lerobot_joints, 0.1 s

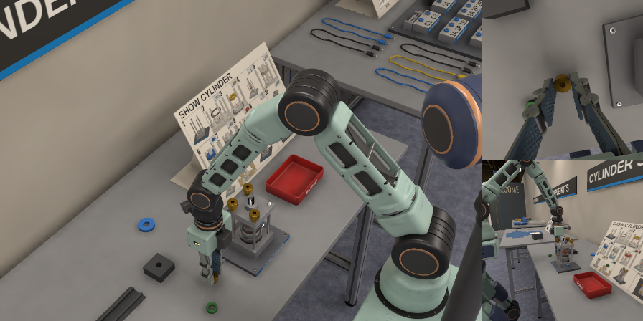R joints -10 37 1 112 -2 31 14, 472 83 47, -1 -1 -100, -3 -100 1, 23. Torso joints 371. Camera -104 858 1289, 40 -62 -67, -85 -53 -1
{"j1.pos": -9.9, "j2.pos": 37.4, "j3.pos": 1.2, "j4.pos": 112.1, "j5.pos": -2.3, "j6.pos": 31.1, "j7.pos": 14.3, "grip.pos": 17, "t1.pos": 371.1}

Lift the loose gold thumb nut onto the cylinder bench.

{"j1.pos": -10.1, "j2.pos": 38.5, "j3.pos": 0.9, "j4.pos": 112.4, "j5.pos": -2.0, "j6.pos": 29.4, "j7.pos": 15.2, "grip.pos": 10, "t1.pos": 371.2}
